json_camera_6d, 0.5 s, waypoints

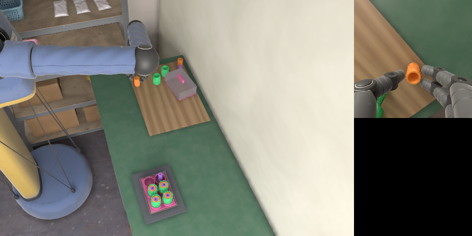R -237 -237 1929, -5 59 81, -90 -38 21, 33, tips 0 -28 176, 15 27 178, -15 26 178. Camera 2363, 5 -59 -81
{"arm": {"position": [-0.237, -0.237, 1.929], "rotation": [-0.428, 0.718, -0.550, -0.902, -0.375, 0.212], "gripper": 0.033, "thumb": [0.000, -0.028, 0.176], "index": [0.015, 0.027, 0.178], "middle": [-0.015, 0.026, 0.178]}}

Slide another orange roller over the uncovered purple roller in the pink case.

{"arm": {"position": [-0.237, -0.237, 1.929], "rotation": [-0.427, 0.718, -0.550, -0.902, -0.375, 0.212], "gripper": 0.020, "thumb": [0.000, -0.023, 0.176], "index": [0.015, 0.020, 0.178], "middle": [-0.015, 0.022, 0.178]}}
